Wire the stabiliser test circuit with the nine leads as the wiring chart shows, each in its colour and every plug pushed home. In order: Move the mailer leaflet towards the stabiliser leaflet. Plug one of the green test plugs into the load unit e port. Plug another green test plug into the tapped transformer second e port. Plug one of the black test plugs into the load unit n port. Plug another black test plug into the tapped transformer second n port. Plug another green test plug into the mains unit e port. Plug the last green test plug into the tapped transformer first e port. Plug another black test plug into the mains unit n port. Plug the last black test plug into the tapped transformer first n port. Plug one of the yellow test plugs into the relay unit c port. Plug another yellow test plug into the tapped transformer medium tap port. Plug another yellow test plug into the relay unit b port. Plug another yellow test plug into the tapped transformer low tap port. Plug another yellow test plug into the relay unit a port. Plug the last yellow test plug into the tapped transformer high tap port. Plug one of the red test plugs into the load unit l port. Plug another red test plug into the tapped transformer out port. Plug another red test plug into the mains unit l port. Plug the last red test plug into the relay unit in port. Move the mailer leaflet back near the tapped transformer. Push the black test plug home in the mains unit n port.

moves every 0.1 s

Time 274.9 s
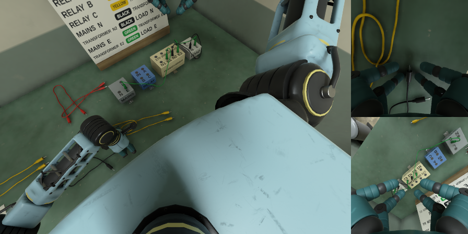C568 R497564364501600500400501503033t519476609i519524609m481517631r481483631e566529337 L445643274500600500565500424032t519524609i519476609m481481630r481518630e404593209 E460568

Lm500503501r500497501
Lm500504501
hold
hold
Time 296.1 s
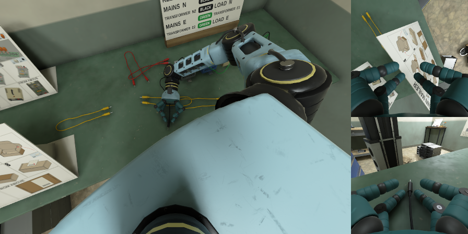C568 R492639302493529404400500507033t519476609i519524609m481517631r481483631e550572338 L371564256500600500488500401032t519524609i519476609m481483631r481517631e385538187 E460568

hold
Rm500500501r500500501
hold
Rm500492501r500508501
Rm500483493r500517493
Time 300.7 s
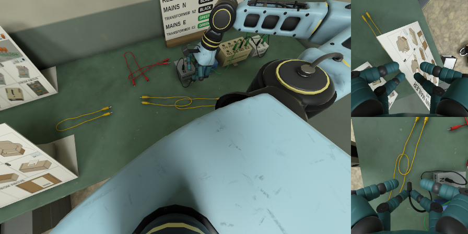C567 R520607341480598491471502596033t519476609i519524609m481509629r481491629e600543312 L371564257500600500488500401032t519524609i519476609m481483631r481517631e385538187 E460568

R546503564506533471500
R548504565504531471500
R550504567502529472500
R552504567500526474500
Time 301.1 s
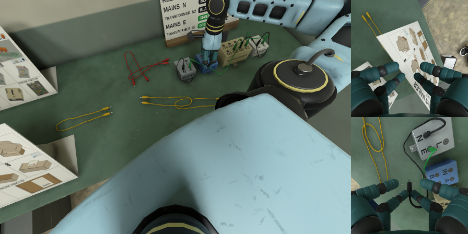C568 R535608362508600497504503600033t519476609i519524609m481509629r481491629e595544319 L371564257500600500488500401032t519524609i519476609m481483631r481517631e385538187 E460568

R553503567499522478500
R554503567498518482500
R554503566498513487500
R553504563499509490500
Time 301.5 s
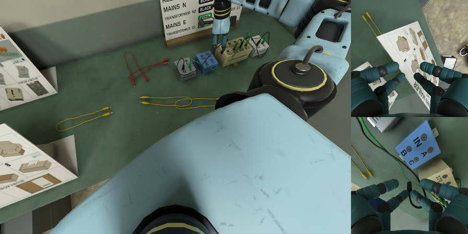C568 R552609384524597491524503597033t519476609i519524609m481509629r481491629e587546327 L371564256500600500488500401032t519524609i519476609m481483631r481517631e385538187 E460568

R547509553500506493500
R538512542500504495500e474506519
R524511526e481503513
hold
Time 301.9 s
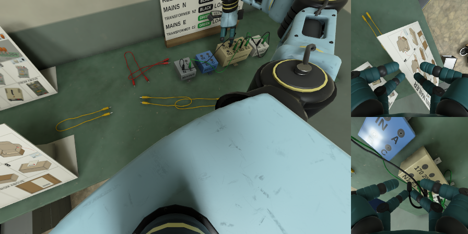C568 R563612397528595489530503596033t519476609i519524609m481509629r481491629e579548333 L371564256500600500488500401032t519524609i519476609m481483631r481517631e385538187 E460568

hold
hold
hold
R500499499501500499500
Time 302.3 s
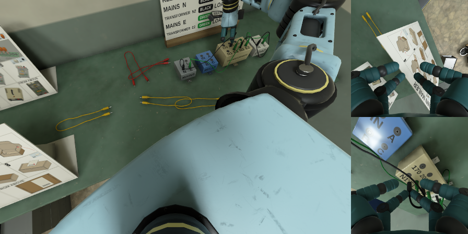C568 R564613398529595489529502596033t519476609i519524609m481509629r481491629e578548333 L371564256500600500488500401032t519524609i519476609m481483631r481517631e385538187 E460568

hold
hold
R500499499500500500500
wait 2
R499503497502500500500
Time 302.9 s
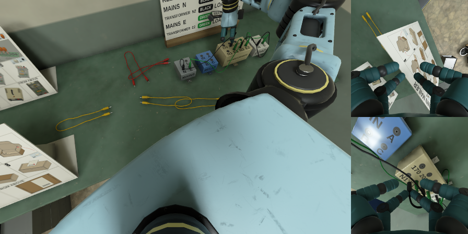C568 R564613398529595490529501596033t519476609i519524609m481509629r481491629e578548333 L371564256500600500488500401032t519524609i519476609m481483631r481517631e385538187 E460568

R498506496503500500500
R498508496503500500500
R499507497
R500507498
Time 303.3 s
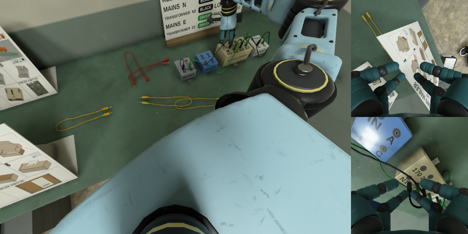C568 R563615397530595492529499596033t519476609i519524609m481509629r481491629e579549333 L371564256500600500488500401032t519524609i519476609m481483631r481517631e385538187 E460568

R500507498
R500507498
R500506498
R500504499
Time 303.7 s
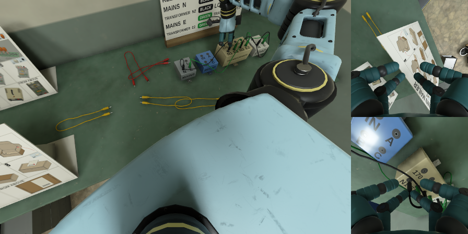C568 R563617397530595492529499596033t519476609i519524609m481509629r481491629e579549333 L371564256500600500488500401032t519524609i519476609m481483631r481517631e385538187 E460568

R500502499
hold
hold
hold
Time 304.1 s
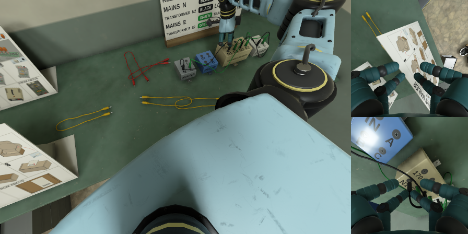C568 R563618397530595492529498596033t519476609i519524609m481509629r481491629e579549333 L371564256500600500488500401032t519524609i519476609m481483631r481517631e385538187 E460568

R501504499
R501508499
R501510499
R501511499
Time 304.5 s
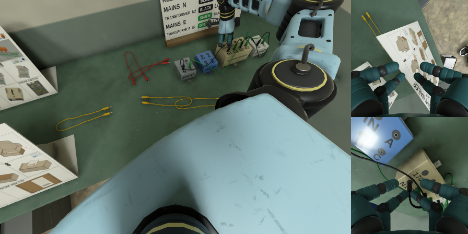C567 R563619397530595493529498596033t519476609i519524609m481509629r481491629e578550333 L371564257500600500488500401032t519524609i519476609m481483631r481517631e385538187 E460568

R501511499
R502512498
R503513499
R503513499
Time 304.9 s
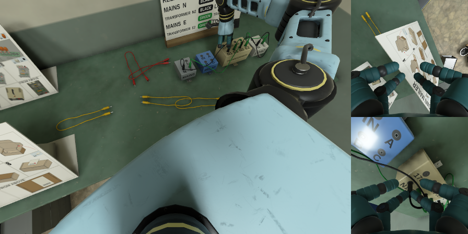C567 R564621398530595493529498596033t519476609i519524609m481509628r481492628e578550334 L371564257501600500488500401032t519524609i519476609m481483631r481517631e385538188 E460568

R503514500
R503511499
R503511500
R503511501
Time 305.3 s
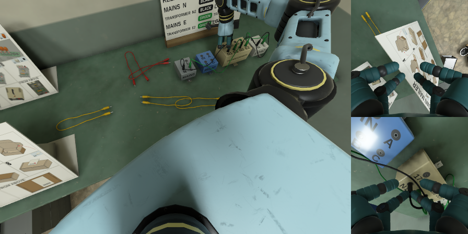C567 R564621398531595493529498596033t519476609i519524609m481509628r481493627e578550335 L371564257501600500488500401032t519524609i519476609m481483631r481517631e385538188 E460568

hold
R502510502
R501510501
R500509500
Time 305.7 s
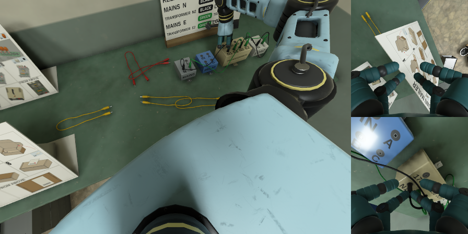C567 R563621398531595493529498596033t519476609i519524609m481509628r481493627e577551335 L371564257501600500488500401032t519524609i519476609m481483631r481517631e385538189 E460568

R501506500
R502502500
hold
R502502499
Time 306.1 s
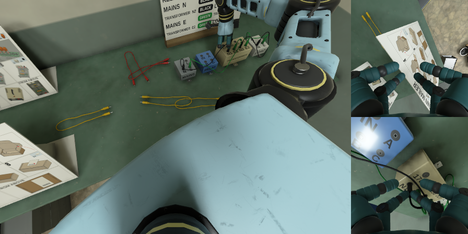C567 R563621397530595492529498596033t519476609i519524609m481509628r481492628e578550334 L371564257501600500488500401032t519524609i519476609m481483631r481517631e385538188 E460568

hold
hold
hold
Rm500508499r500492499
Rm500507498r500493498
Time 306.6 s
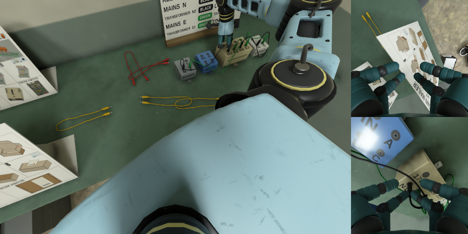C567 R563621397530595493529498596033t519476609i519524609m481510628r481492628e578550334 L371564257500600500488500401032t519524609i519476609m481483631r481517631e385538187 E460568

Rm500507498r500493498
Rm500508498r500491499
Rm500509500r500495501
Rm500504503r500498503
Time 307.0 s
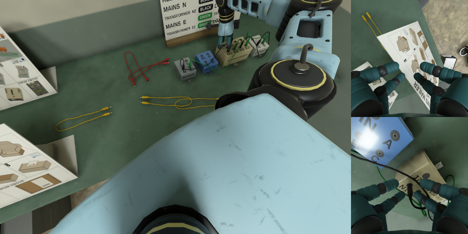C568 R563621397530595492529499596033t519476609i519524609m481517625r481482626e578550333 L371564256500600500488500401032t519524609i519476609m481483631r481517631e385538187 E460568

Rm500497503r500503503
hold
Rm500497503r500501503
Rm500501503
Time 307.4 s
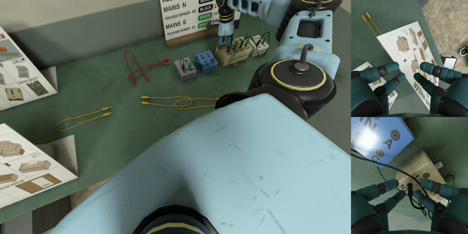C568 R563621397530595492529499596033t519476609i519524609m481515629r481484630e578550333 L371564256500600500488500401032t519524609i519476609m481483631r481517631e385538187 E460568

hold
hold
R496481497500499501500
R490464493501499502500
R474455483501498503500
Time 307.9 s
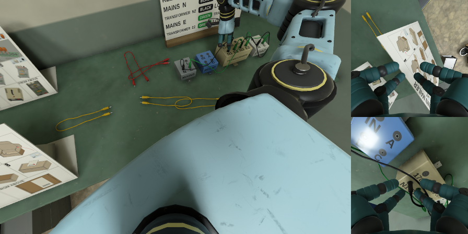C568 R562617396529595493529499596033t519476609i519524609m481517631r481483631e579549332 L371564256500600500488500401032t519524609i519476609m481483631r481517631e385538187 E460568

R457458472501497504500
R443470463501496505500
R434482459500496506500
R430491456500496507500
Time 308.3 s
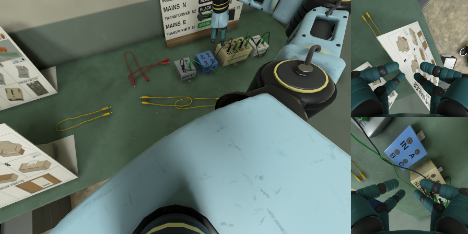C568 R547607387524597496525498597033t519476609i519524609m481517631r481483631e582547330 L371564256500600500488500401032t519524609i519476609m481483631r481517631e385538187 E460568

R428496455500496507500
R428498454500495507500e486499511
R427498454500495508500
R427498453500495508500
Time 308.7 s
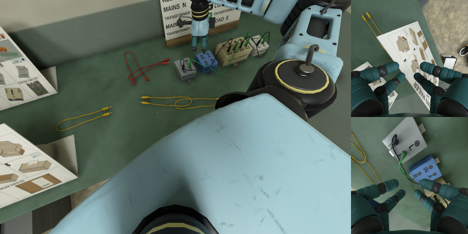C568 R527606375519598498521498598033t519476609i519524609m481517631r481483631e579547333 L371564256500600500488500401032t519524609i519476609m481483631r481517631e385538187 E460568

R427498453500495508500
R427498453500495508500
R427498454500495508500
R428498454500495508500
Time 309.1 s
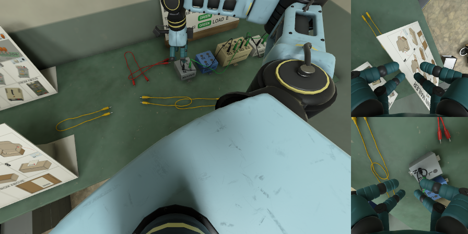C568 R502605359510599500515499599033t519476609i519524609m481517631r481483631e570548338 L371564256500600500488500401032t519524609i519476609m481483631r481517631e385538187 E460568

R428498454500495508500e452504516
R428500454499496507500e447505514
R429504455499497506500e442506511
R435519459499497505500e442511507
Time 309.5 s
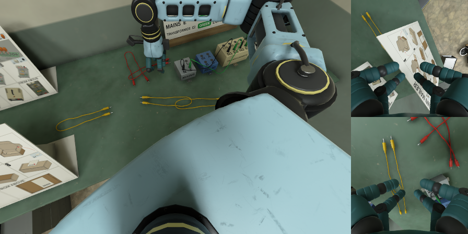C568 R479606346504600500510500599033t519476609i519524609m481517631r481483631e554550342 L371564256500600500488500401032t519524609i519476609m481483631r481517631e385538187 E460568

R443537464500498504500
R458556472
R471567480
R484566488500499502500
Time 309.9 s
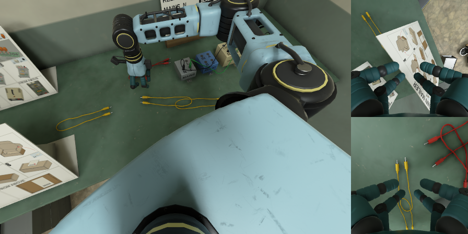C568 R464620336502600499509500600033t519476609i519524609m481517631r481483631e539557343 L371564256500600500488500401032t519524609i519476609m481483631r481517631e386538187 E460568

R493557493
R498539496
hold
hold
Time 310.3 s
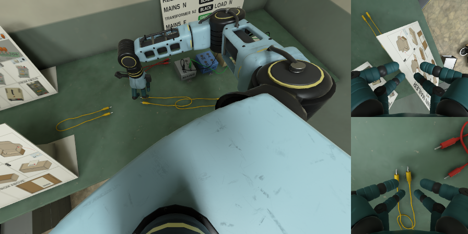C568 R462634335501600499508501600033t519476609i519524609m481517631r481483631e536563341 L371564256500600500488500401032t519524609i519476609m481483631r481517631e385538187 E460568

hold
hold
hold
R494510499500496501500
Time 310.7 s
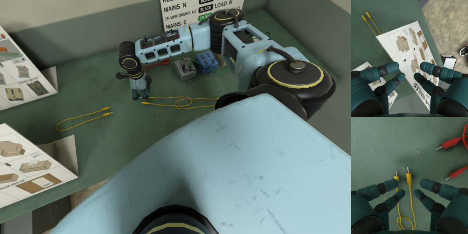C568 R461635335500600500508500600033t519476609i519524609m481517631r481483631e536563341 L371564256500600500488500401032t519524609i519476609m481483631r481517631e385538187 E460568

R489519498500493501500e484505497
R489523498501493500500e483507496
R493520499501495500500
R498513499
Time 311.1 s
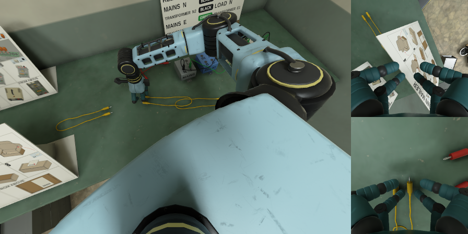C568 R458641334500600500501500600033t519476609i519524609m481517631r481483631e532565340 L371564256501600500488500401032t519524609i519476609m481483631r481517631e386538187 E460568

hold
hold
R502501500
Rr500499500
hold
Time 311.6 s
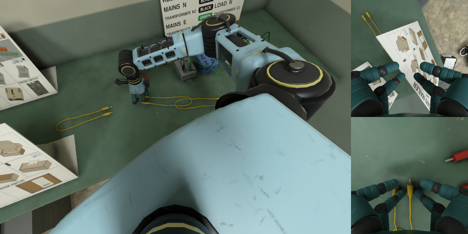C568 R458642334500600500500500600033t519476609i519524609m481517631r481484631e532566340 L371564256501600500488500401032t519524609i519476609m481483631r481517631e385538187 E460568

Rr500498501
R501501500m500500501
R501502500r500497502
Rm500500502
hold
Rm500501501
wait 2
Rm500483493r500517494
hold
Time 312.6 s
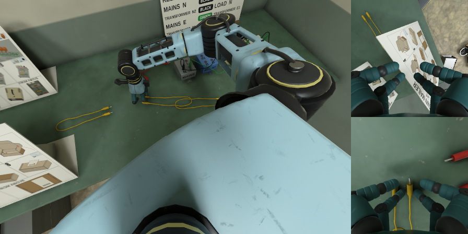C567 R458642334500600500500500600033t519476609i519524609m481515631r481484631e531566340 L371564257500600500488500401032t519524609i519476609m481483631r481517631e385538187 E460568

hold
Rr500511495
hold
Rr500511496
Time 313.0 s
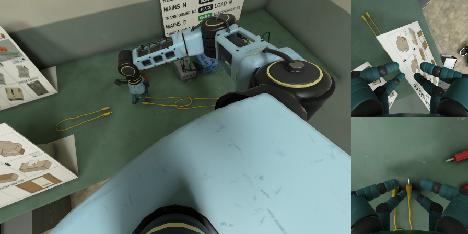C567 R458643334500600500500500600033t519476609i519524609m481510630r481488630e531566340 L371564257500600500488500401032t519524609i519476609m481483631r481517631e385538187 E460568

hold
hold
Rr500510496
hold
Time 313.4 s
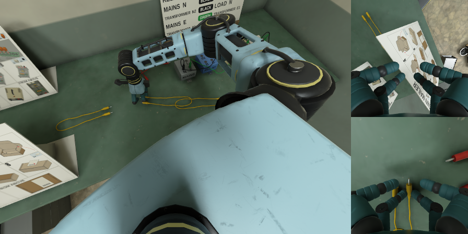C567 R458643334500600500500500600033t519476609i519524609m481510630r481488630e531566340 L371564256500600500488500401032t519524609i519476609m481483631r481517631e385538187 E460568

hold
R501490498500499501500
R500480493500495501500
R497475480500483500500
R496479466500471500500
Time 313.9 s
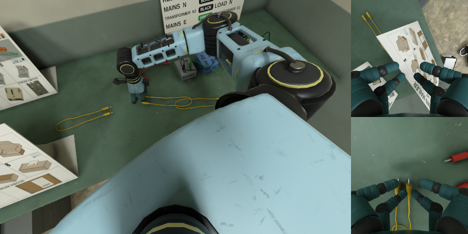C568 R458638332500600500495500600033t519476609i519524609m481510630r481488630e532564340 L371564256501600500488500401032t519524609i519476609m481483631r481517631e385538187 E460568

R500487460500460500500
R502493459500456500500e491494500
R491497453500460500500
R476500447500469500500
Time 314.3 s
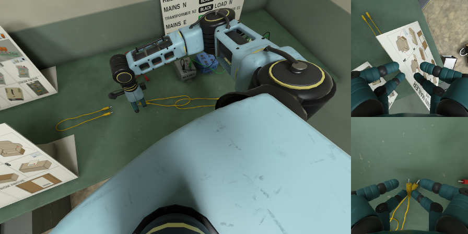C568 R457635319499600500453499588033t519476609i519524609m481510630r481488630e529563340 L371564256500600500488500401032t519524609i519476609m481483631r481517631e385538187 E460568

R470507449500480500500
R474515458
R488518476
R500517491
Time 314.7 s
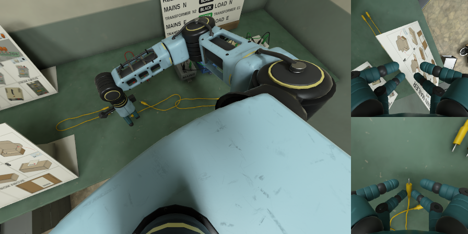C567 R449639306500600500438500579033t519476609i519524609m481510630r481488630e518566335 L371564256501600500488500401032t519524609i519476609m481483631r481517631e386538187 E460568

R506512500
hold
hold
hold
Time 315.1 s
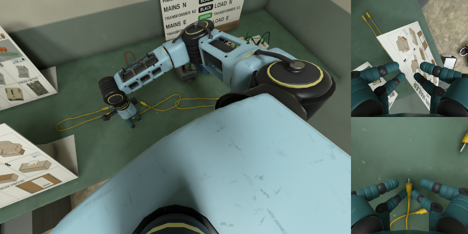C568 R449642305499600500438500579033t519476609i519524609m481510630r481488630e518568335 L371564256500600500488500401032t519524609i519476609m481483631r481517631e385538187 E460568

R501500500
hold
hold
hold
